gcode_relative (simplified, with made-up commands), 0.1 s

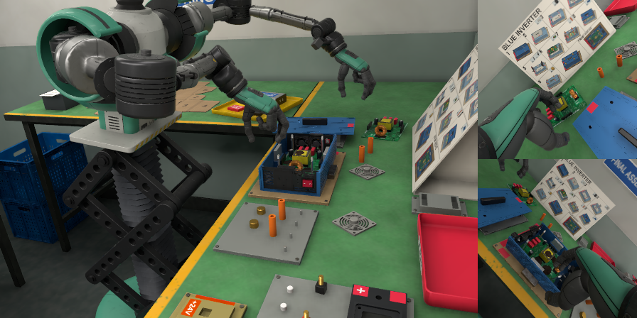R 374 -5 114, 1 0 -100, 97 23 1, 50, tips 15 14 124, 24 79 126, 6 79 126, -10 40 66, -21 39 59. L 551 373 118, 0 2 -100, -98 20 0, 50, tips 15 -14 125, 24 -80 126, 6 -80 125, -10 -41 66, -22 -39 59. Base. Camera 670 -931 492, -34 85 -41, 94 34 -8

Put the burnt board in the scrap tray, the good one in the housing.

T1 G91 G1 X-5.2 Y11.2 Z0.2 A0.1 B0.0 C-3.6 S49.5
T2 G91 G1 X-0.1 Y0.3 Z0.0 A0.0 B0.0 C0.0 S50.4
